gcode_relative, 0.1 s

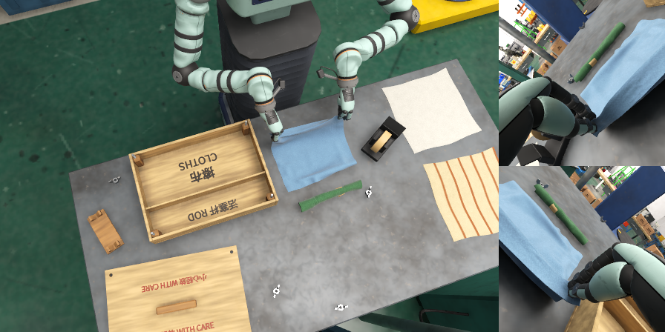R 419 -121 940, 10 1 -100, 99 9 10, 0, tips 12 35 105, 18 40 105, 3 42 105. L 419 115 940, 10 -1 -100, -99 9 -10, 0, tips 12 -32 106, 19 -44 106, 3 -43 106. Base. Camera 848 -361 2091, -29 10 -95, 31 95 1

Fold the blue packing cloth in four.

T1 G91 G1 X6.9 Y0.4 Z1.2 A0.0 B1.4 C0.0 S0.0
T2 G91 G1 X6.6 Y0.6 Z1.3 A0.1 B1.4 C0.0 S0.0
